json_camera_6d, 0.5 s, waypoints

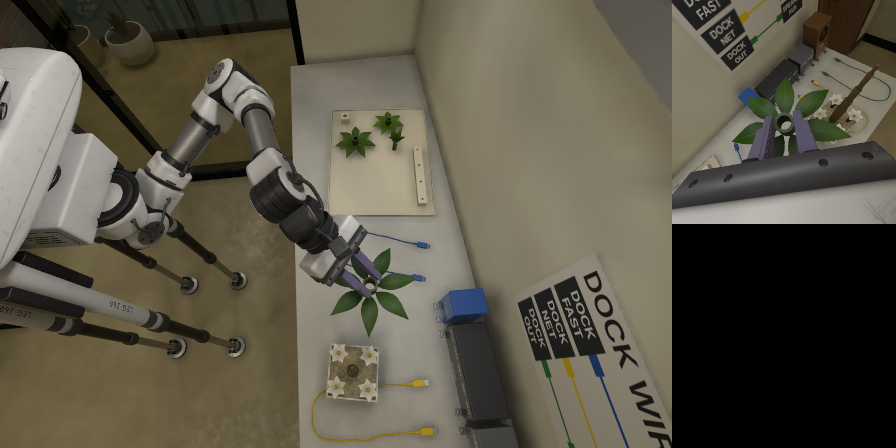R 58 103 577, 64 65 41, -56 76 -33, 26. Base. Camera 906, -5 -43 -90
{"arm": {"position": [0.058, 0.103, 0.577], "rotation": [0.529, 0.021, -0.848, -0.558, 0.761, -0.330], "gripper": 0.026}, "base": [0.000, 0.000, 0.000]}

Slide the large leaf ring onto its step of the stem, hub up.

{"arm": {"position": [0.052, 0.139, 0.498], "rotation": [0.519, 0.035, -0.854, -0.580, 0.748, -0.322], "gripper": 0.001}, "base": [0.000, 0.000, 0.000]}
